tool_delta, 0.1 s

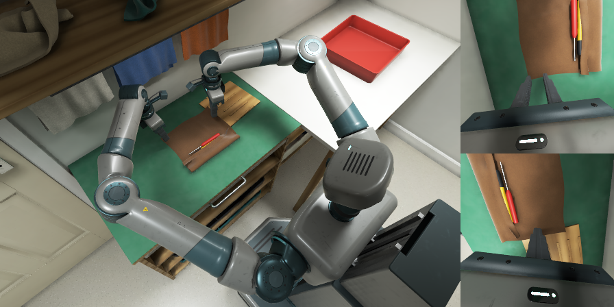R -66 835 709, -1 100 1, -38 -1 93, 0. L -270 848 607, 13 98 13, 67 1 -74, 32. Base. Camera 903, 0 85 52, 100 0 0

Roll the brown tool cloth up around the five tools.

R479466500501499521500 L479504493500512500500 B500500500
